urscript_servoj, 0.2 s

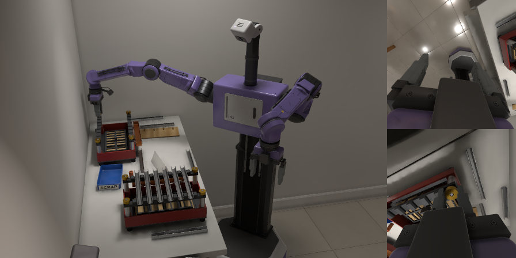R joints 141 53 -54 45 34 -89 18, 290 -800 1035, 0 1 -100, -89 -46 0, 27. L joints 141 18 17 64 5 -97 36, 601 301 1162, 0 0 -100, 0 -100 0, 94. Torso joints 783. Base. Camera 1759 678 1975, -76 -45 -46, -50 86 -1
servoj([2.4656, 0.9242, -0.9383, 0.7792, 0.5974, -1.5490, 0.3094]) # right
rq_move(182) # right
servoj([2.4599, 0.3131, 0.2934, 1.1189, 0.0855, -1.6944, 0.6300]) # left
rq_move(0) # left
set_torso([0.783])
set_base([0.000, 0.000, 0.0000])

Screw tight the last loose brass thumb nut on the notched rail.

servoj([2.4086, 0.9035, -0.9870, 0.7720, 0.7007, -1.5545, 0.8605]) # right
rq_move(254) # right
servoj([2.4620, 0.3128, 0.2933, 1.1218, 0.0850, -1.6933, 0.6308]) # left
set_base([0.000, 0.000, -0.0002])
